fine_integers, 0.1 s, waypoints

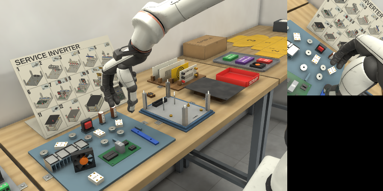R 586 61 125, 0 -1 -100, 100 -7 0, 56, tips 21 28 177, 33 105 178, 9 106 178, -14 57 93, -30 55 84. Base. Camera 9 607 512, 60 -68 -42, -77 -63 -7
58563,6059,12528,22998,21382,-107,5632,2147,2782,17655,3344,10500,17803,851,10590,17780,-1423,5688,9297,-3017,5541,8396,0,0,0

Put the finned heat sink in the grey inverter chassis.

60650,11814,11251,22223,22215,12,5700,2145,2733,17682,3343,10521,17819,852,10573,17793,-1428,5772,9410,-2949,5516,8489,2,6,0
